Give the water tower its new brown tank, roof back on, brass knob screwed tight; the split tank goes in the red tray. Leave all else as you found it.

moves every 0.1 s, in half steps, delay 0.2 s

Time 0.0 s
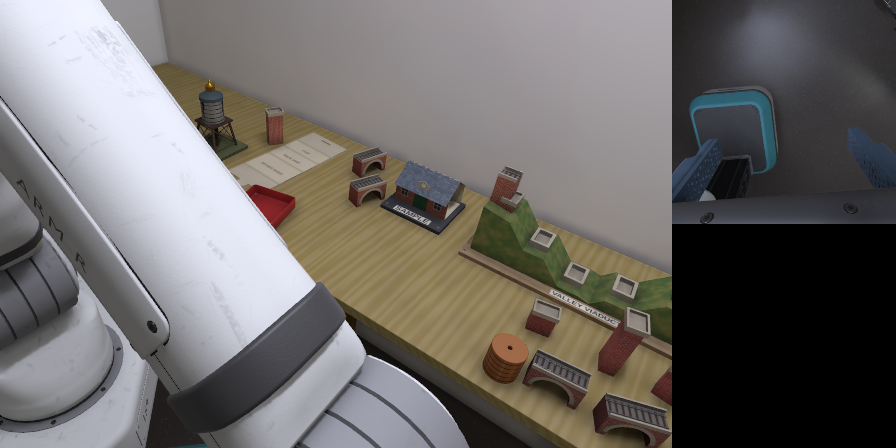C539 R503608267501600500515500401110e439504317

hold
B502500505
B508500516
B515500534
R505502502 B522501553
R503500503 B527501572
B532503587
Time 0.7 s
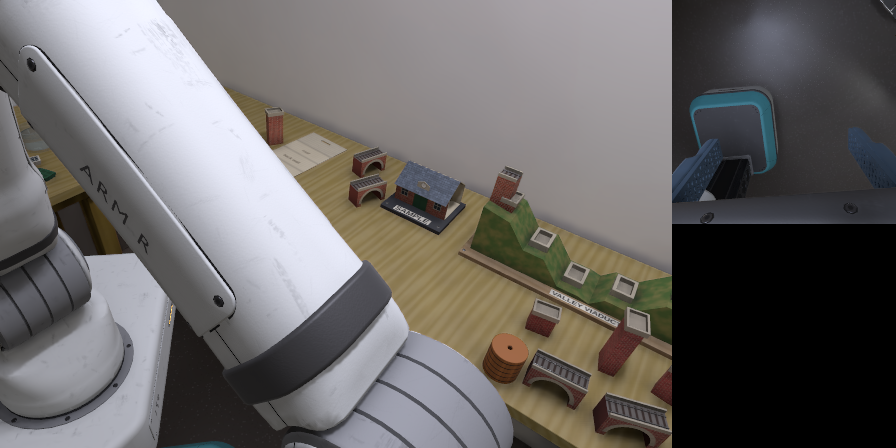C539 R510608272501600500518500402110e442504319

B534503595
B533503599
R500500500 B532505596
R500500504 B528506587
B521506573
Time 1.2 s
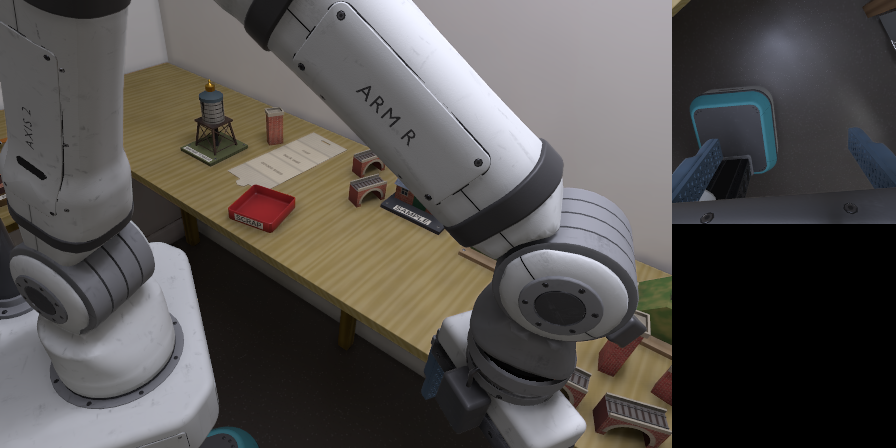C539 R535608298501600500538500407110e460504331

B515510548
R498500500 B507512521
hold
R497498492
hold
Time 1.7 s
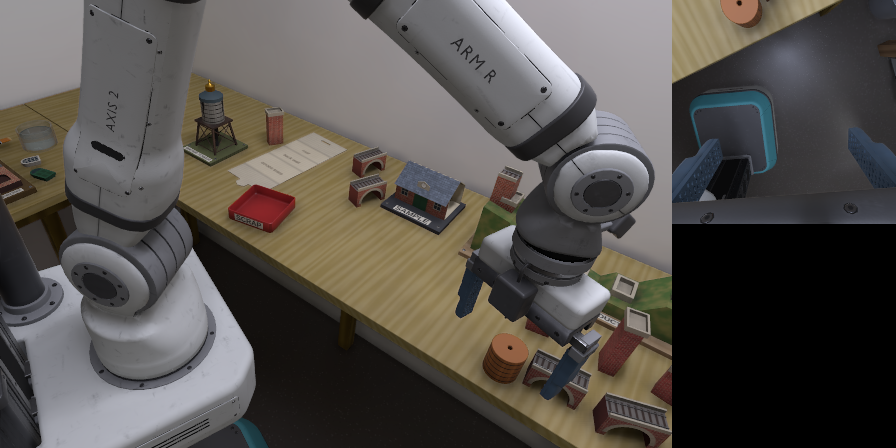C539 R551608326500600500555499417110e471504343

hold
hold
hold
hold
hold
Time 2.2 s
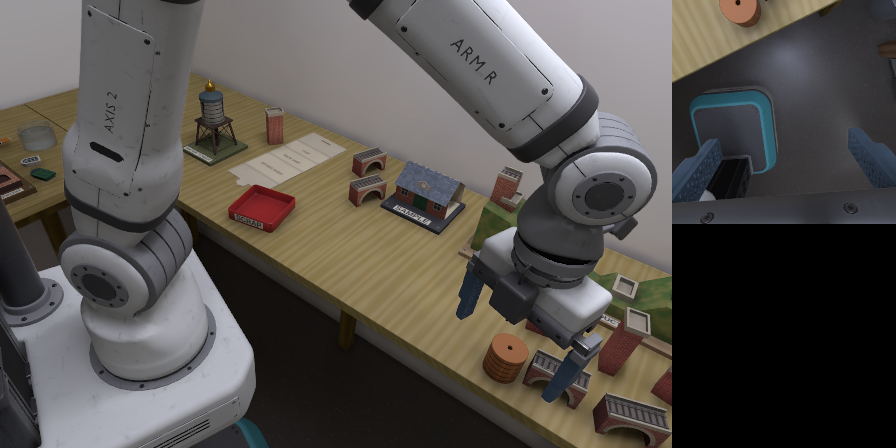C539 R551608326501600500555500417110e472504343

R486500521500502500465 B500500500
R471500545500506500500
R457498572500510500500
R442498583500514500500
R437498588500514500500
R440500595500514500500
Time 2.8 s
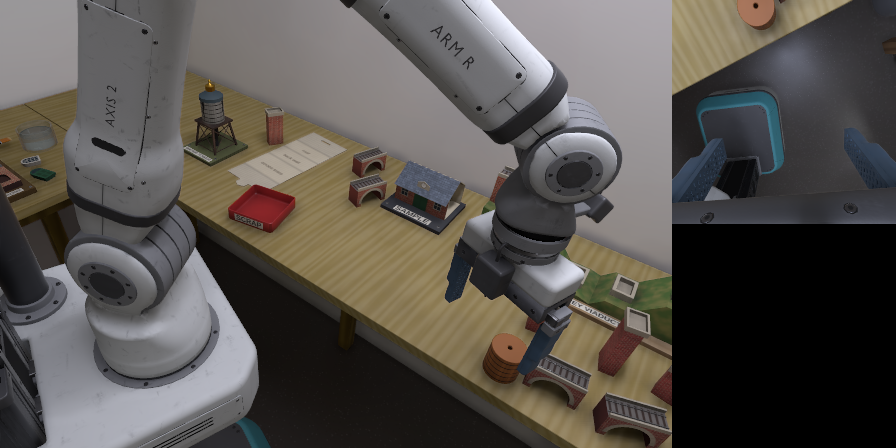C539 R547608335501600500552500415099e467502346

R441500593500514500500
R439500592502514500500
R439500592502514500500
R441500593502514502500
R441498593500514502500
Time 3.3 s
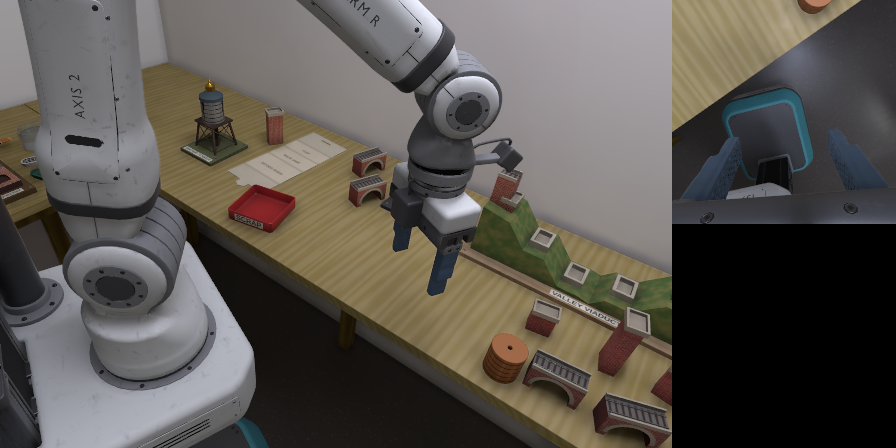C539 R530608359501600499540499408075e451500350

R440498595500514500500
R438498594502514500500
R439500592502516500500
R441500593502516500500
R440500595502514502500
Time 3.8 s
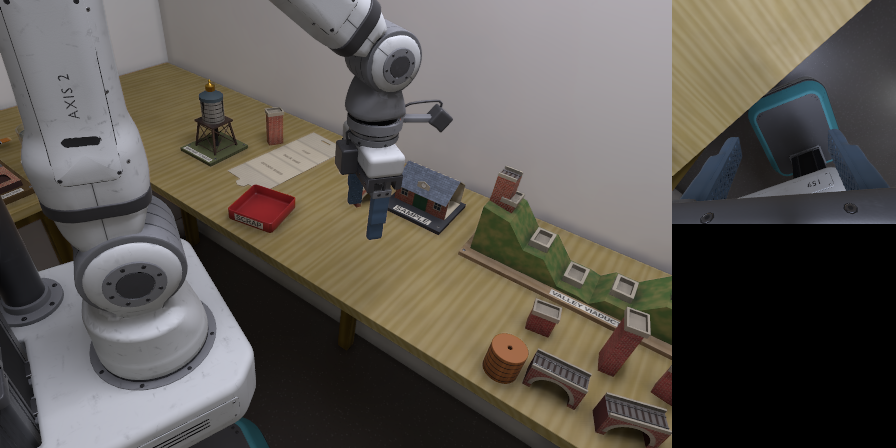C539 R513608384501600499528499404075e443499349

R440500595502514502500
R440500595502514500500
R440498597502514500500
R438498596500514502500
R440500595500514502500
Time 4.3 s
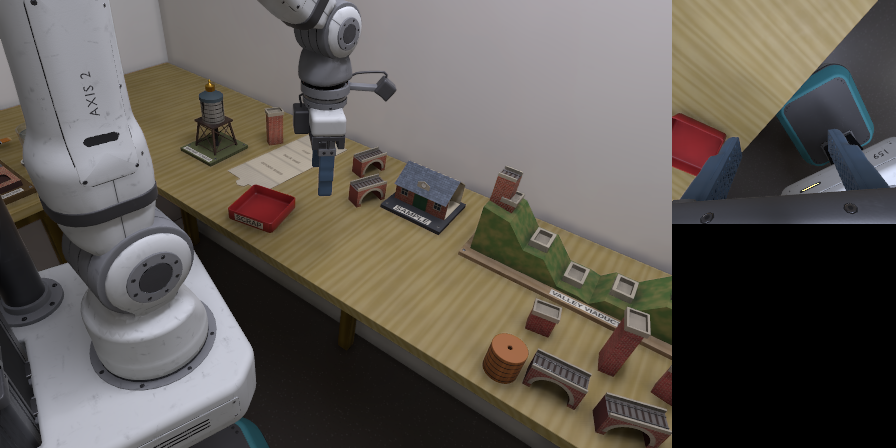C539 R499608406501600499515499401075e444499350

R440500595502514500500
R440500597502514500500
R440500597502514500500
R440500597502514500500
R440498595502514500500
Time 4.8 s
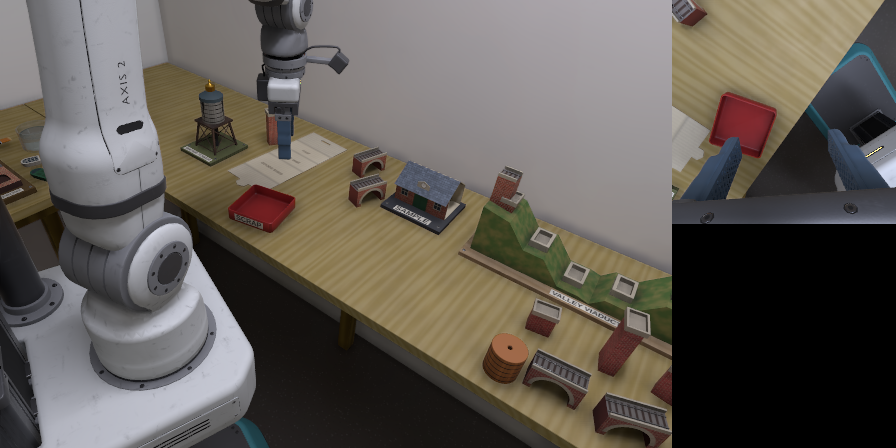C539 R482608431501600499502499400075e449500361

R440498597500514502500
R440500597500514502500
R440500597502516500500
R438500594502516500500
R440500595502514500500
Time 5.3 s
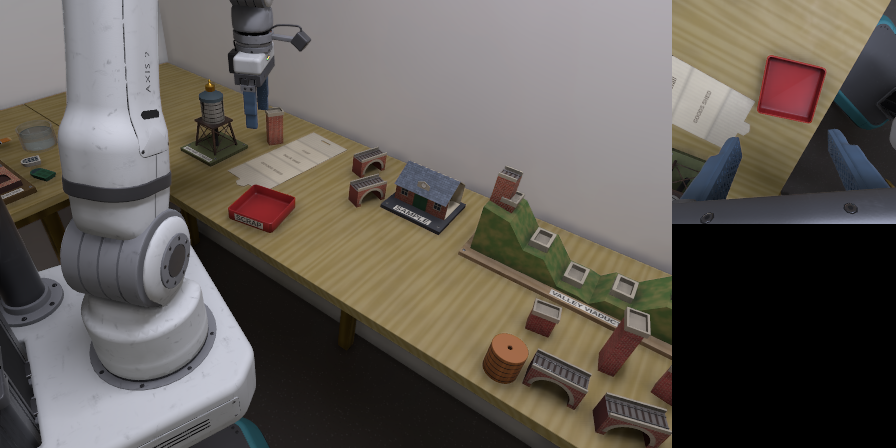C539 R464608459501600499488499401075e449504379

R440500597502514500500
R440500595500514500500
R441500593500514500500
R440500595502514500500
R440498595502514500500
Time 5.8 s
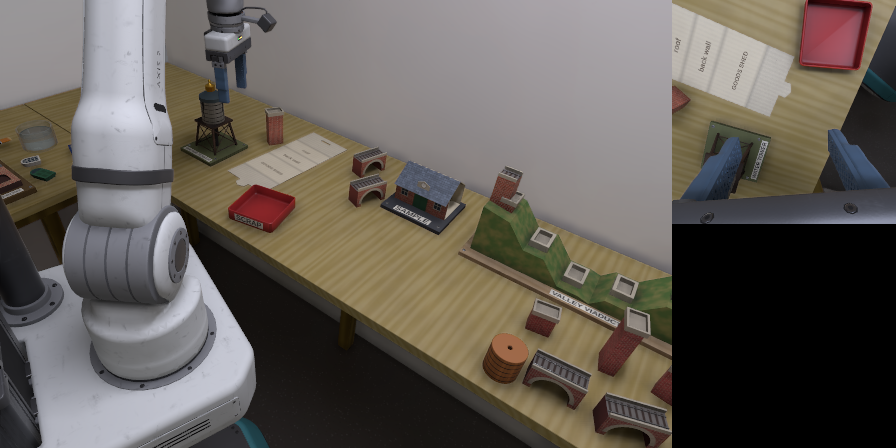C539 R448608484501600499474499403075e445513399

R441500593502514500500
R443502587502514502500
R455500568502510502500
R469498547500508500500
R484498525
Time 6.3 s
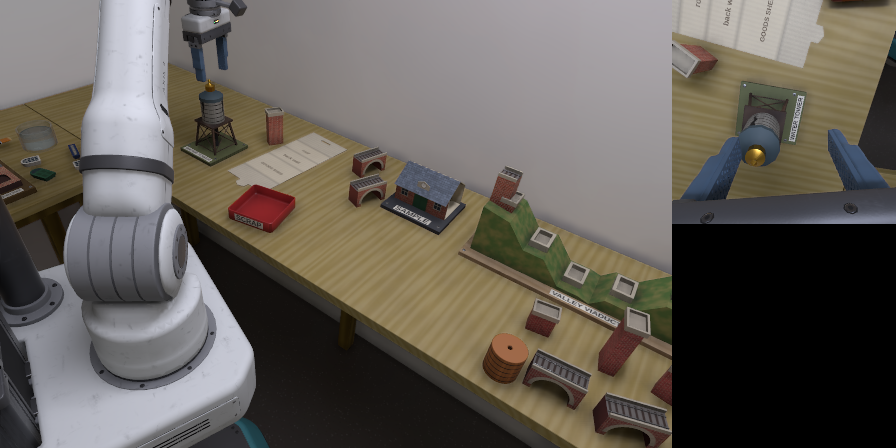C539 R432608509501600499462499408075e439527419

hold
R502498500502500500500
R502498498
hold
R500504502500500500463
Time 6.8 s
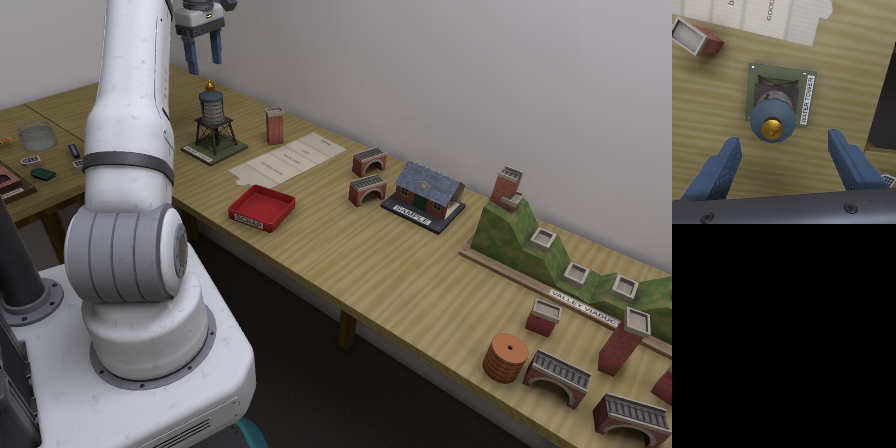C539 R428607515501600499458499409075e436533424

R499518514
R500536524
R500552520
R501554510
R500544502
